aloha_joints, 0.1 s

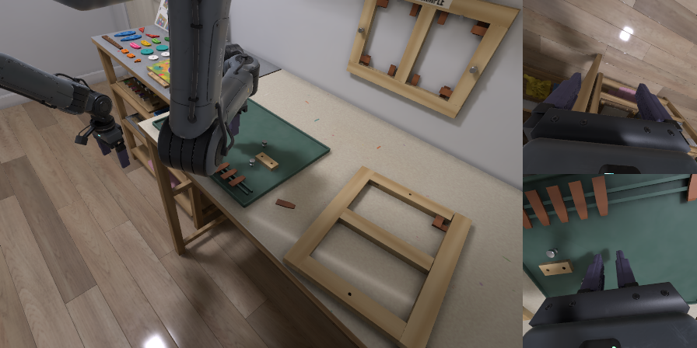R joints -19 4 -21 113 -45 -95 75, 255 -84 868, 0 0 -100, 17 99 0, 24. L joints -47 -7 10 97 -4 -49 -9, 61 269 694, 0 0 -100, 0 100 0, 94. Torso joints 570. Base. Camera -306 -559 1395, 61 38 -69, 58 -81 6
[-0.824, -0.120, 0.174, 1.692, -0.072, -0.861, -0.151, 1.00, -0.332, 0.065, -0.367, 1.969, -0.780, -1.663, 1.315, 0.25, 0.570, 0.000, 0.000, 0.000]

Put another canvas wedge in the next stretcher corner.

[-0.824, -0.120, 0.174, 1.692, -0.072, -0.861, -0.151, 1.00, -0.283, 0.099, -0.560, 1.935, -0.725, -1.668, 1.464, 0.25, 0.570, 0.000, 0.000, 0.000]
